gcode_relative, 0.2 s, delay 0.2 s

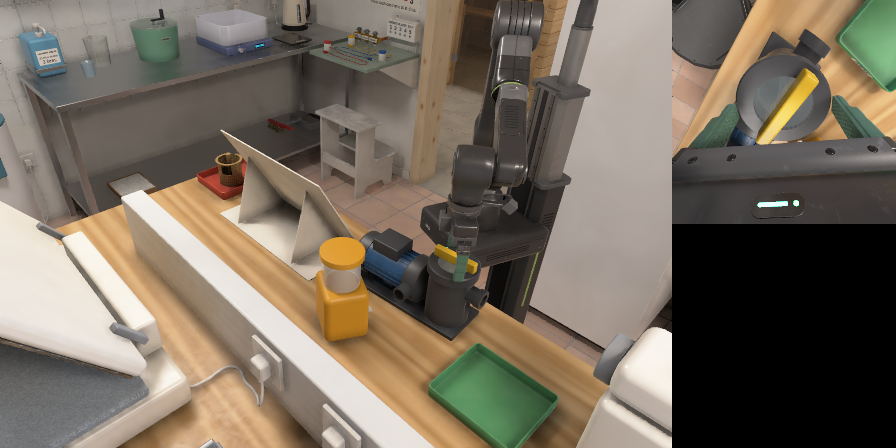R 362 330 175, 0 0 -100, 45 89 0, 110. Base. Camera 918 1028 854, -30 -76 -57, -93 37 0

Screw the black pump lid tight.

G91 G1 X-0.2 Y0.3 Z-0.6 A0.0 B0.0 C24.1 S110.0
